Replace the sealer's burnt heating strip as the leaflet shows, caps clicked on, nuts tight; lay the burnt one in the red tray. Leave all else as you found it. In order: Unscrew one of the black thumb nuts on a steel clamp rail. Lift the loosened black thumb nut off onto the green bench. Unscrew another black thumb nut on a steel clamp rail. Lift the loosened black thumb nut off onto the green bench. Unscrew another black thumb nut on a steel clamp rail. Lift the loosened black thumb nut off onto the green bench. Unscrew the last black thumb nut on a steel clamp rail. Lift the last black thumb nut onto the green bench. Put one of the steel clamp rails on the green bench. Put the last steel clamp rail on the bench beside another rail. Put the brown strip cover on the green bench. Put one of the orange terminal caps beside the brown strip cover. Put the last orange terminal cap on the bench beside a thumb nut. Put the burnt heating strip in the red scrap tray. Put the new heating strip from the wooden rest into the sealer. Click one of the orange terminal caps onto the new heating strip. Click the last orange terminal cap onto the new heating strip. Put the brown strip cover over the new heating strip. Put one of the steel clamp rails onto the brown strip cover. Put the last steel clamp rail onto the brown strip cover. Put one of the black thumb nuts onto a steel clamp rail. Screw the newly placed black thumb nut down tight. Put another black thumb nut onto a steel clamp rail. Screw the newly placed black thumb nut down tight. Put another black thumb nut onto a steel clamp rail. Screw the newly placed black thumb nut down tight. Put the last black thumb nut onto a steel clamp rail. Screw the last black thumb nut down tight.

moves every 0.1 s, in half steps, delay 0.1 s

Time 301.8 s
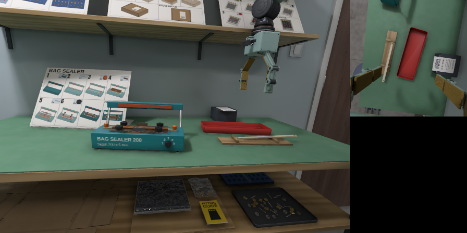C513 R587506441500600500487500599176e632331381

hold
B503500500
B511500500
B522500500
B533500500
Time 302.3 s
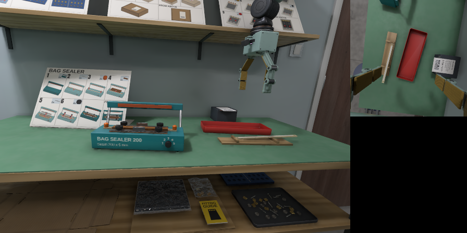C513 R584506440500600500487500599176e631331381

B543500500
B550500500
B556500500
B560500501
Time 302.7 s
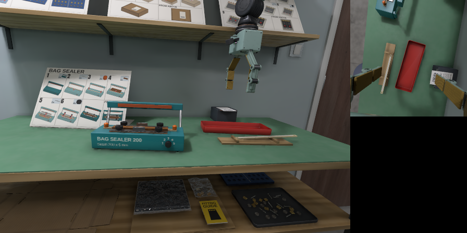C513 R565506438500600500487500599176e614331379

B563500501
B563500500
B561500500
B557500500
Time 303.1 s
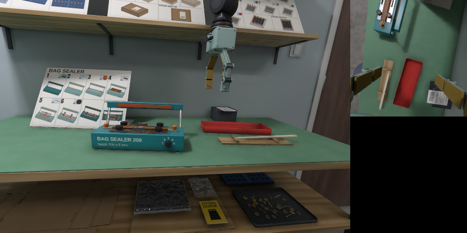C513 R538506434500600500487500599176e587331375

B551500500
B543500500
B534500500
B524500500
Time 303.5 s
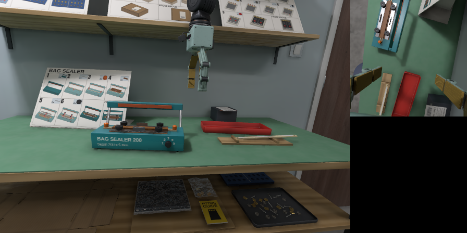C513 R517506431500600500487500599176e565331372

B514500500
hold
hold
hold
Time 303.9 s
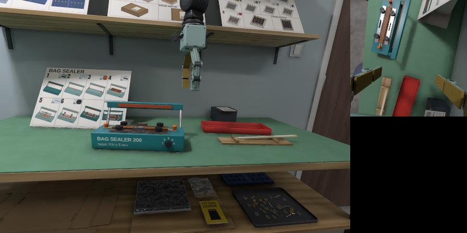C513 R512506431501600500487500599176e557331371

hold
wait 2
R500498500
Re504506493
Re507510490
